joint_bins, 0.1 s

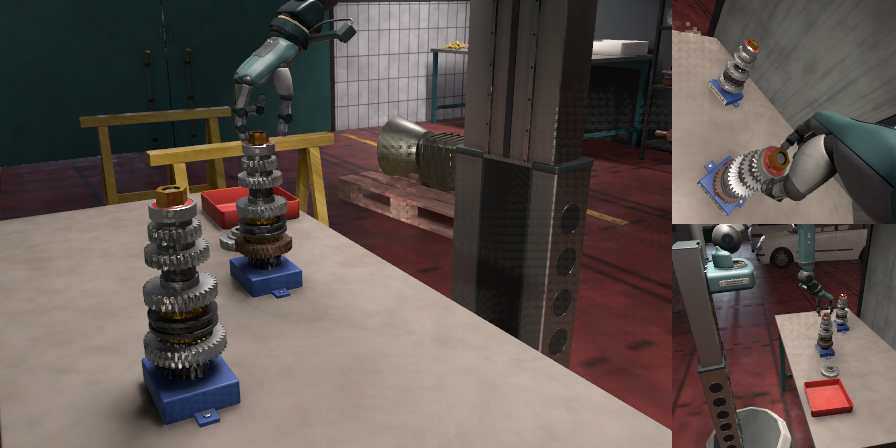R joints 2 54 126 -37 -4, 508 0 1028, 0 -4 -100, 100 2 0, 33, tips 15 14 125, 15 80 126, 6 44 72. Torso joints 936. Base. Camera 983 873 1201, -54 -78 -31, -82 58 -2

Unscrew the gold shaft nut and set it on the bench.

128 128 128 129 133 87 128 128 128 128 128 128 128 128 128 128 128 128 128
